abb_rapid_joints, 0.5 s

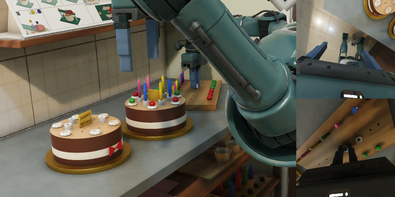R joints 114 71 -120 58 100 -88 -1, 447 -612 40, 0 0 -100, -24 -97 0, 17. L joints 155 43 -112 110 141 -99 62, 307 173 287, 0 0 -100, 0 -100 0, 110. Torso joints 282. Base. Camera -16 891 427, 39 -88 -27, -92 -38 -6
T_ROB_R: MoveAbsJ [113.9,70.8,-120.0,58.2,100.3,-87.9,-0.7], vmax, fine, tool0;
T_ROB_R: g_MoveTo 16.7;
T_ROB_L: MoveAbsJ [154.8,42.9,-111.6,109.9,140.8,-99.5,62.1], vmax, fine, tool0;
T_ROB_L: g_MoveTo 110.0;
Set_torso [281.8];
Set_base [0.0,0.0,0.0];

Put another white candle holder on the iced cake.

T_ROB_R: MoveAbsJ [124.6,70.6,-116.6,68.1,97.8,-99.9,9.2], vmax, fine, tool0;
T_ROB_R: g_MoveTo 12.9;
T_ROB_L: MoveAbsJ [154.7,42.9,-111.6,109.9,140.8,-99.4,62.1], vmax, fine, tool0;
Set_base [-0.1,-0.1,0.0];
